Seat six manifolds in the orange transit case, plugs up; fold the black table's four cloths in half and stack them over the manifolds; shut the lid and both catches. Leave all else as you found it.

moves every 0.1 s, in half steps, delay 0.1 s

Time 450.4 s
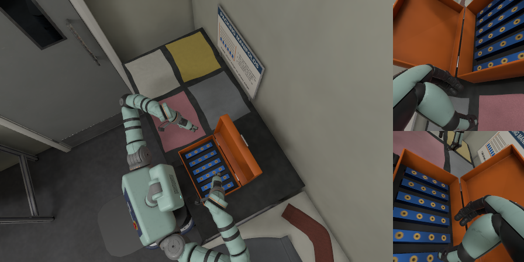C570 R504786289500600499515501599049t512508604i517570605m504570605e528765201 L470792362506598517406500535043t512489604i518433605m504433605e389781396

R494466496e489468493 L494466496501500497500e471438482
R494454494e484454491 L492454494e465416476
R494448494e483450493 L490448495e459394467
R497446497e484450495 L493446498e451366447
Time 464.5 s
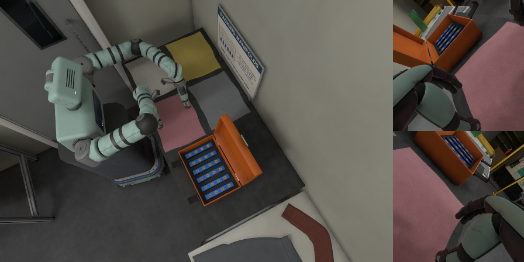C570 R427808378500600500541500409058t513504604i518575605m504575605e434725341 L464801402500600500456500590055t513495604i518427605m504427605e400765469

R498536494 L521550476500504500500
R499534496 L517546482
R499530498 L509540489
R497526499 L502532493
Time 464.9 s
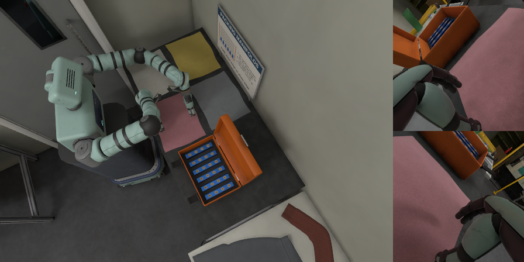C570 R427817376500600500541500409059t513503604i518575605m504575605e435731343 L470813397499600500459499591059t513496604i518425605m504425605e403771461

R497520499502500499500 L499528498
R497514499 L497526499499502498500
R497510499 L499520498
R500506500 L499514498
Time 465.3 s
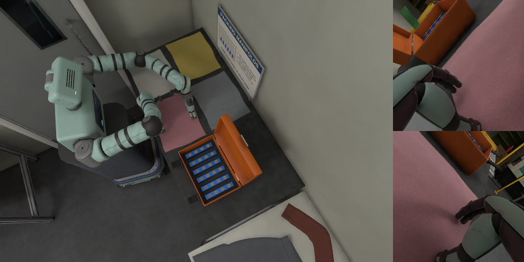C570 R427822376500600500541500409059t513503604i518575605m504575605e436735344 L470821396500600500459500591059t513496604i518425605m504425605e403775459

L497508499
R497502499 L497504499
hold
Rm500500501 L498500501
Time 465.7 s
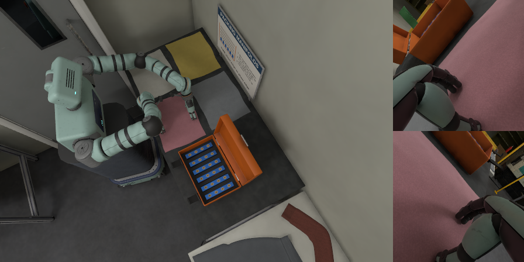C570 R427823377500600500541500409059t513503604i518575605m503575604e436736344 L470823396500600500460500592059t513496604i518425605m504425605e402777458

hold
hold
R500502500500500500500i500501500 Lt500501500
Rt500502500i500499500 L498502501499498498500t500499500i500501500
R497502499500500500500t500507500i500496500m500498500 Li500502500m500502501
